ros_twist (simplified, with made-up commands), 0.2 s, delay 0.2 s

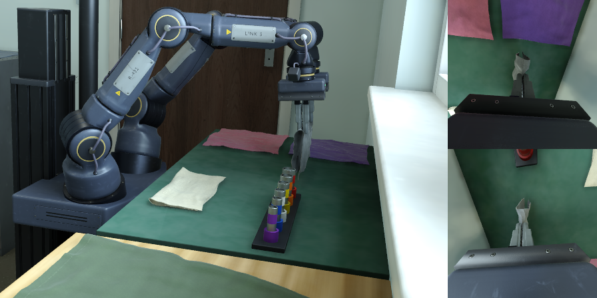R 579 -75 915, 12 0 -99, -99 1 -12, 2. L 580 86 914, 12 0 -99, 99 0 12, 2. Base. Camera 678 -1469 1206, -20 95 -25, 97 22 6

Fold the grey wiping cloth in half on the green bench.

right_twist: {linear: {x: -0.103, y: 0.007, z: -0.002}, angular: {x: 0.00, y: 0.00, z: 0.00}}
right_gripper: {position: 0.000}
left_twist: {linear: {x: -0.104, y: 0.003, z: -0.003}, angular: {x: 0.00, y: 0.00, z: 0.00}}
left_gripper: {position: 0.001}
cmd_vel: {linear: {x: 0.000, y: 0.000}, angular: {z: 0.00}}
